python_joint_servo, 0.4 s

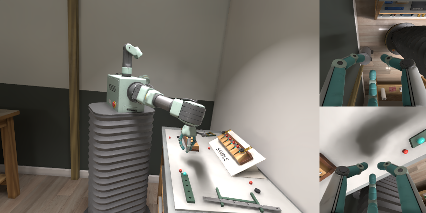R joints 71 86 -85 139 -132 97 28, 284 -374 97, 0 1 -100, -100 6 0, 27, tips 0 -22 147, 18 11 147, -19 10 147. L joints 103 78 -97 126 -122 114 -80, 354 384 198, 0 0 -100, 0 -100 0, 44, tips 0 30 147, 25 -15 146, -26 -15 147. Torso joints 433. Base. Camera -385 -1098 547, 52 83 -21, 86 -51 9
right.servo_j([1.232, 1.496, -1.488, 2.419, -2.296, 1.700, 0.482])
right.gripper.move(0.027)
right.move_thumb(0.000, -0.022, 0.147)
right.move_index(0.018, 0.011, 0.147)
right.move_middle(-0.019, 0.010, 0.147)
left.servo_j([1.797, 1.368, -1.693, 2.196, -2.131, 1.988, -1.399])
left.gripper.move(0.044)
left.move_thumb(0.000, 0.030, 0.147)
left.move_index(0.025, -0.015, 0.146)
left.move_middle(-0.026, -0.015, 0.147)
torso.move(0.433)
base.move(0.000, 0.000, 0.000)

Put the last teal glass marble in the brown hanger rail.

right.servo_j([1.151, 1.892, -1.550, 2.383, -2.178, 1.442, 0.156])
left.servo_j([1.796, 1.366, -1.694, 2.192, -2.132, 1.987, -1.399])
left.move_thumb(0.000, 0.030, 0.146)
left.move_index(0.026, -0.015, 0.146)
left.move_middle(-0.026, -0.015, 0.146)
base.move(0.000, 0.000, -0.001)
